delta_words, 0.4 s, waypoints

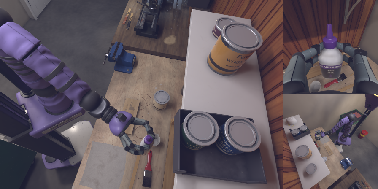R 52 591 134, 82 23 -52, -53 1 -85, 19, tips 19 -19 145, 18 17 146, -18 35 146, -18 -37 146. Camera 949, 5 87 48, 100 -5 0

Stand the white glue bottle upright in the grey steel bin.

R left 26 up 155 near 39 cw 15 close 15t500515494i500477490m500471492r501532490
